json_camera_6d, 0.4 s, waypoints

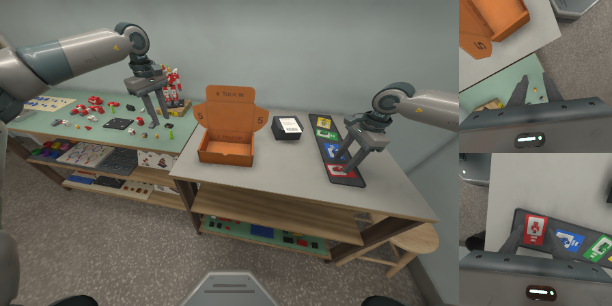R 439 36 594, 0 71 71, 5 -71 71, 62. L -274 -138 614, 0 71 71, -50 61 -61, 40. Base. Head 0 45. Camera 499, 0 -71 -71
{"right": {"position": [0.439, 0.036, 0.594], "rotation": [-0.999, -0.035, 0.036, 0.050, -0.705, 0.707], "gripper": 0.062}, "left": {"position": [-0.274, -0.138, 0.614], "rotation": [0.864, 0.357, -0.355, -0.503, 0.611, -0.611], "gripper": 0.040}, "base": [0.000, 0.000, 0.000], "head": [0.001, 0.784]}

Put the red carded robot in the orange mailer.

{"right": {"position": [0.442, 0.059, 0.616], "rotation": [-0.999, -0.035, 0.036, 0.051, -0.706, 0.707], "gripper": 0.062}, "left": {"position": [-0.274, -0.138, 0.614], "rotation": [0.864, 0.357, -0.355, -0.503, 0.611, -0.611], "gripper": 0.040}, "base": [0.000, 0.000, 0.000], "head": [0.001, 0.784]}
